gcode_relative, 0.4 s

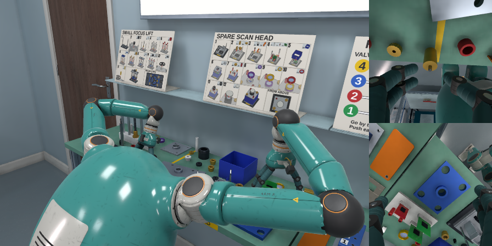R 356 -349 153, 1 0 -100, -69 72 -1, 126, tips 0 -75 146, 12 74 147, -12 74 147. L 305 234 67, -41 1 -91, -2 -100 0, 38, tips 0 28 146, 12 -27 147, -12 -27 147. Base. Camera -410 -595 651, 73 59 -34, 63 -77 0

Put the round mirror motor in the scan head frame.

T2 G91 G1 X0.3 Y-0.8 Z-24.1 A0.0 B0.0 C0.0 S38.3
